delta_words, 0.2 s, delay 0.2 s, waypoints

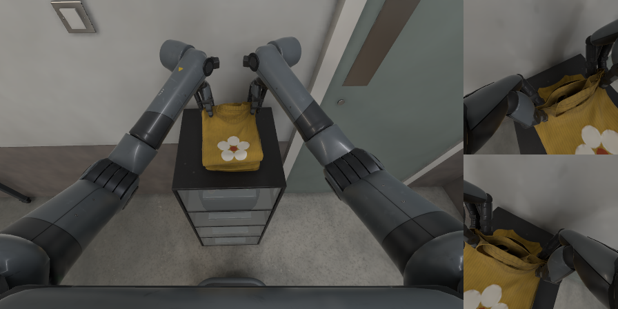R 65 508 549, -25 88 -40, -4 40 92, 1, tips 11 33 123, 24 49 124, 6 53 127, -13 48 121. L -71 507 537, 28 88 -37, 4 -40 -91, 2, tips 14 -33 124, 24 -50 125, 6 -52 127, -13 -48 121. Base. Head 0 55. Camera 1526, 0 82 57, 100 0 0

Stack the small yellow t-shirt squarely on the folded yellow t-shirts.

R left 1 down 19 away 11 tipaway 0 close 1t511541480i498478489m500483490r500500500 L left 1 down 18 away 11 tipnear 2 close 2t508458478i498522488m500516491r500500500 B499500500 E501500
